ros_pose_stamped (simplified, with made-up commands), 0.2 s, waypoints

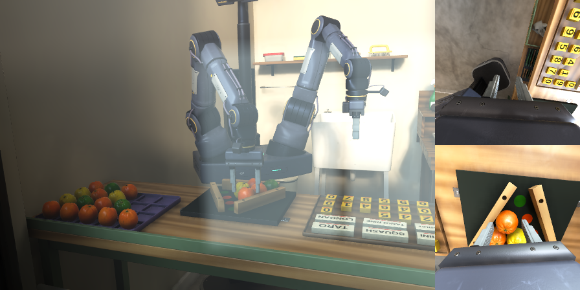R 484 -141 68, 0 0 -100, -39 -92 0, 61. L 375 282 182, 0 0 -100, 88 -47 0, 36. Base. Camera 1615 -421 443, -97 17 -20, 18 98 -5
right_pose: {position: {x: 0.4837, y: -0.1406, z: 0.0680}, orientation: {x: 0.980, y: -0.197, z: 0.001, w: 0.001}}
right_gripper: {position: 0.0613}
left_pose: {position: {x: 0.3748, y: 0.2820, z: 0.1823}, orientation: {x: -0.858, y: -0.514, z: 0.002, w: 0.001}}
left_gripper: {position: 0.0362}
base: {forward: 0.0000, left: 0.0000, turn_left: 0.000}

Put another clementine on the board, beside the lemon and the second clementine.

right_pose: {position: {x: 0.4723, y: -0.1613, z: 0.0888}, orientation: {x: 0.983, y: -0.182, z: 0.001, w: 0.001}}
left_pose: {position: {x: 0.3745, y: 0.2823, z: 0.1823}, orientation: {x: -0.858, y: -0.514, z: 0.002, w: 0.001}}
